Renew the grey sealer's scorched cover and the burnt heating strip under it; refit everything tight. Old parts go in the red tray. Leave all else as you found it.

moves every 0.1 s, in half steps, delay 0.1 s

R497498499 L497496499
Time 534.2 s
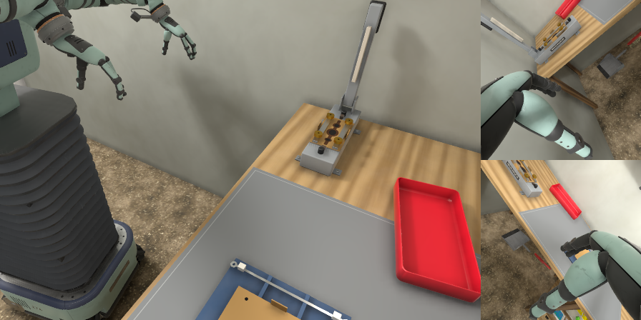C539 R428579404500600500596500473080t513490603i518589604m503590605e395527337 L451601510500600500404500528081t513510603i518411604m503411605e375569566

R497492499e494484502 L497490499e503482501
R496476499e485452507 L496476499e499454504
R494458500499500498500e476426510 L496460499499500498500e497428505
R493448498e472418511 L494448500e497416505
R495442497e472420511 L494442500e501416504
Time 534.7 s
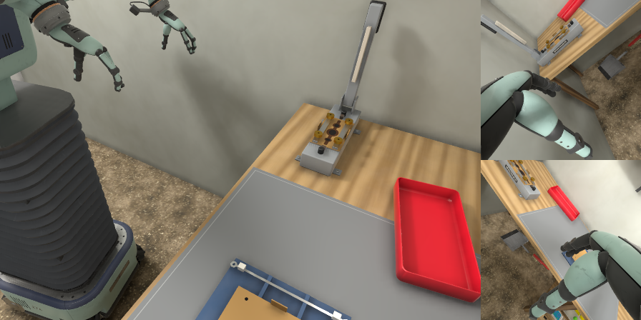C539 R428571405501600499596499473080t513490603i518589604m503590605e390512339 L451593510501600500404501528081t513510603i518411604m503411605e374555568

R499446498e476428510 L497444499e503422501
R501454497e482440510 L501454497e504430501
R501458497e484444509 L501458497e503432501
R499462498e486444509 L499458498e502436499
R497468499e489448510 L497466499e502438499
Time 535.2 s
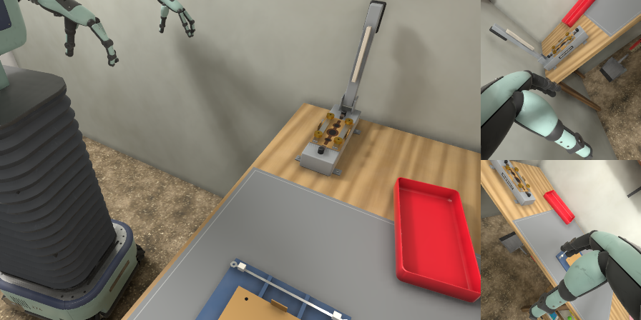C539 R428560404500600499596500473080t513490603i518589604m503590605e385498341 L451582510500600500404500528081t513510603i518411604m503411605e375539568

R497480499e493462511 L497480499e504450499
R497494499e497482505
Re501496502
hold
L497496499
